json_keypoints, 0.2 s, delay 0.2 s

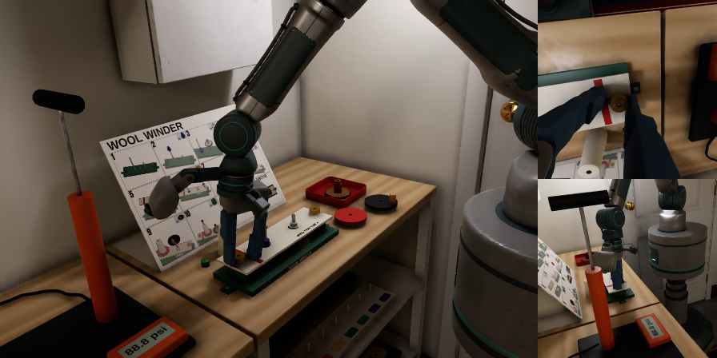R 461 403 61, 5 12 -99, 36 92 13, 34. Base. Camera -129 870 517, 66 -65 -37, -71 -70 -6
{"arm": {"points": [455.0, 387.9, 180.1, 451.2, 377.7, 57.6, 470.5, 427.6, 64.8]}, "base": [0.0, 0.0, 0.000]}

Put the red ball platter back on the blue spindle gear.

{"arm": {"points": [456.4, 390.5, 197.9, 452.7, 380.3, 75.4, 471.9, 430.2, 82.6]}, "base": [0.2, 0.0, 0.000]}
